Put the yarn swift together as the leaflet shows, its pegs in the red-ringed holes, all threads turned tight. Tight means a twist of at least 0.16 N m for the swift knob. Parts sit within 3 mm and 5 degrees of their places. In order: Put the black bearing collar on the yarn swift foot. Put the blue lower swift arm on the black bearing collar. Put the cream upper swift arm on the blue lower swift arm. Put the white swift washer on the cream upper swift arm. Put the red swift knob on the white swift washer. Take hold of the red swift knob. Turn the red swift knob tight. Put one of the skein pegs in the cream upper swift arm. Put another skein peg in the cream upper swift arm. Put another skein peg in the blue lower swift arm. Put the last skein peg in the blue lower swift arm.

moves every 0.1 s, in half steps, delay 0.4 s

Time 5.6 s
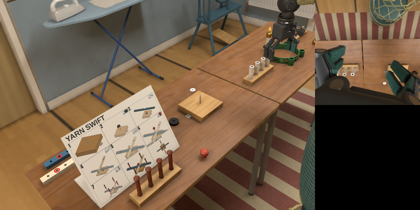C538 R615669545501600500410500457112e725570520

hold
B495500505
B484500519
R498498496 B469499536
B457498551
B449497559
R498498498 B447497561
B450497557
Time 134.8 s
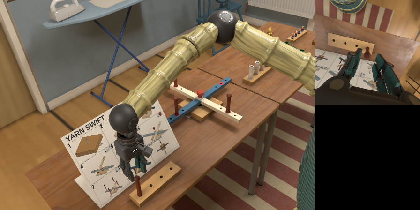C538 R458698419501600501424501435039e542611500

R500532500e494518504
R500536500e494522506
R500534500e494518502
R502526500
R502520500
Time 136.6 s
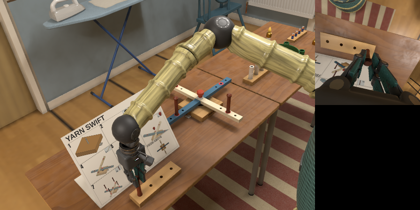C538 R459709419501600501424501435018e540616500

R546452570500500500500e554468564
R555466586e566474578
R561478590e569482580
R561486592e572488578
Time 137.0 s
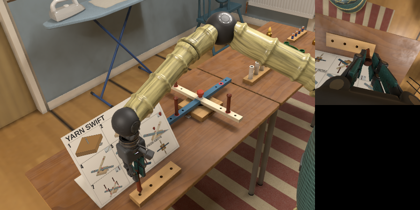C538 R461699422500600501424501435018e544611504

R561490594e574492576
R561490594e578494573
R561490592e580496569
R561488592e584498567
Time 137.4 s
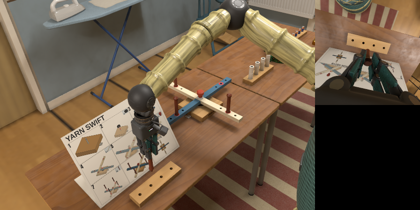C538 R475693444500600500424500435018e559606522

R563488592e586500565
R563488592e588504561
R561486592e590506557
R561486592e592508553
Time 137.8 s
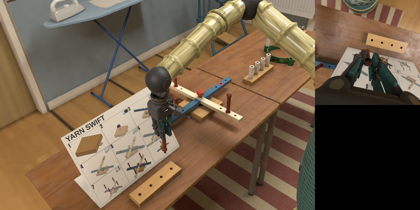C538 R487691462500600500424500435018e577606538

R561486592e593510547
R561486594e597514545
R561484592e597516541
R561484592e595516535
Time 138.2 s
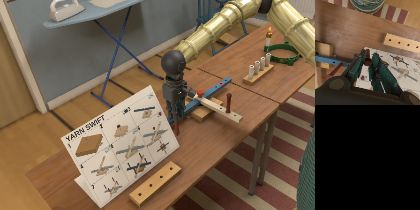C538 R500688483500600500424500435018e597607551

R561486592e595522531
R561486594e595526529
R561488594e593528525
R559490592e591530521
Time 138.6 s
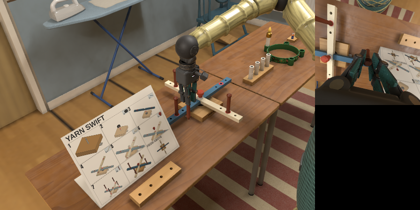C538 R514685503500600500424500435018e619611561

R561492592e588534517
R561494594e584534513
R559498596e582536511
R559502594e578542508
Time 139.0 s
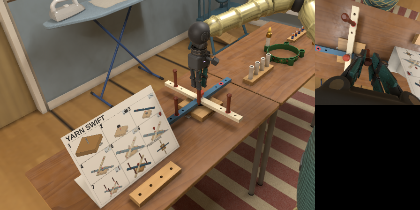C538 R528682526500600500424500435018e640617567

R559504594
R559508596
R557510596
R553516592
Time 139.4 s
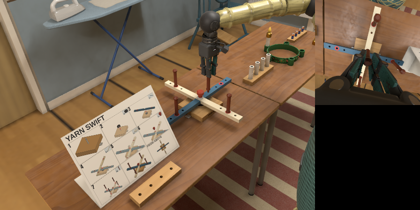C538 R540681545500600500424500435018e658626569

R549522584
R538530563e538538499
R525538541
R511538520
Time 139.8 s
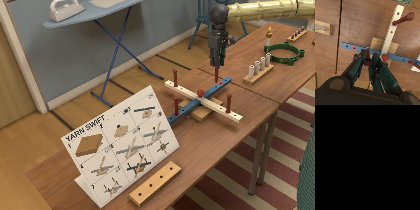C538 R552684566500600500424500435018e673634569

R504528504
R500514498
R500506500
R500502500
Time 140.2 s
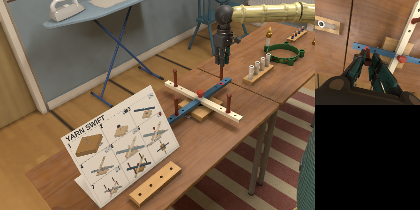C538 R558692576501600500424501435018e678640569

hold
hold
hold
hold
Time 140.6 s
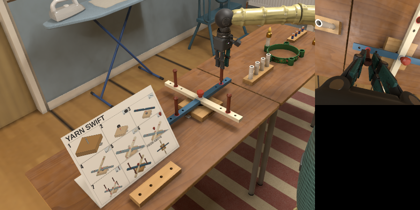C538 R558694576501600500424501435018e679641569

R498500498
hold
hold
R500498498
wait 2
R500500498
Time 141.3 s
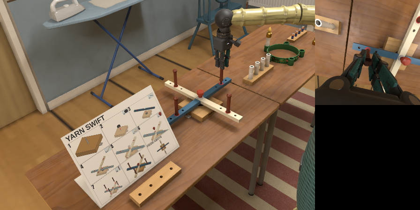C538 R558694576501600500424501435018e678641569

R500502498
R500506498
R500510498
R500512498
R500514498
R500512498
R500508498
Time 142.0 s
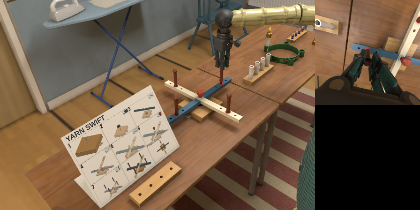C538 R558695576501600500424501435018e679641569

R500506500
R500504500
hold
hold
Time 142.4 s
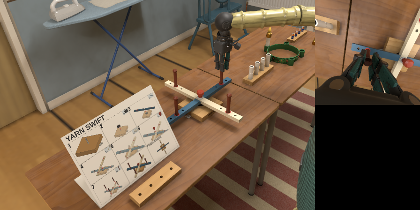C538 R558698575501600500424501435018e679642569

hold
R498500498500500500521
hold
hold
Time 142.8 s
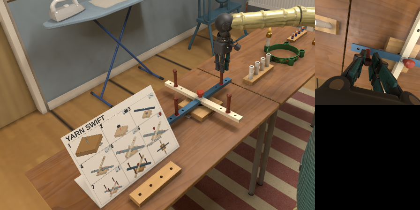C538 R558699576501600500424501435018e679642569

hold
R500482498
R500456498
R504438494500500500512
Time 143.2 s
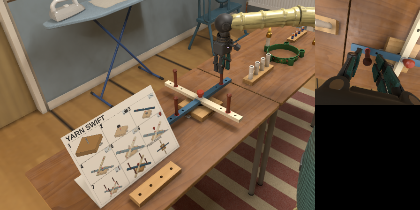C538 R558699575501600500424501435039e679642569

R508432486
R513434480500500500536
R517438473
R519440469500500498536
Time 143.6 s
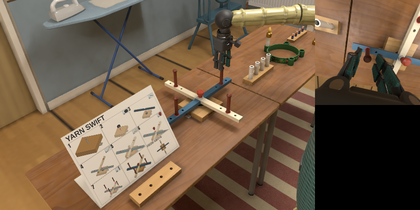C538 R559691575500600500424500435041e679640569

R519442469e508498498
R517448473500500500524
R515462478
R509474484
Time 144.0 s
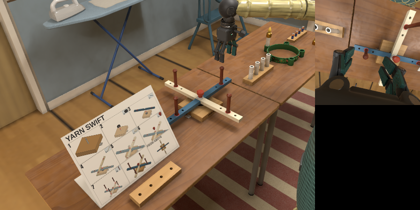C538 R562677570500600501424501435088e681638568

R502488492
hold
hold
hold
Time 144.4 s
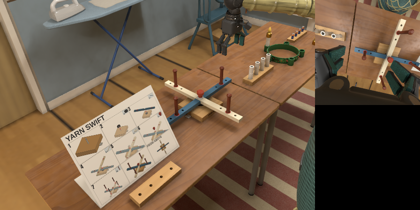C538 R565668565500600501424500435112e683638568

hold
hold
hold
hold
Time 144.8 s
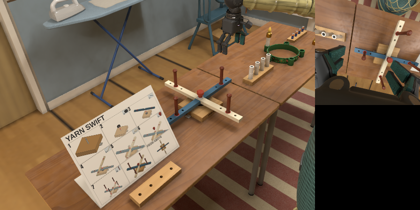C538 R565668565500600500424500435112e683638568

hold
hold
hold
hold
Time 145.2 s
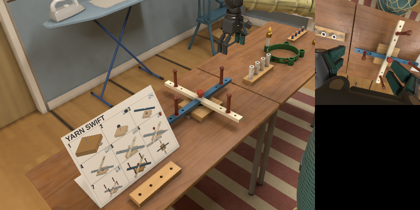C538 R565668565500600500424500435112e683638568

hold
hold
hold
hold
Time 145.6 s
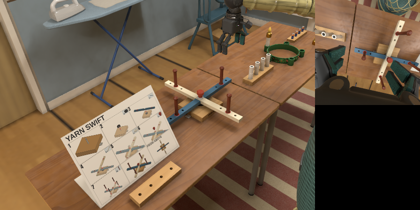C538 R565668565500600500424500435112e683638568

done
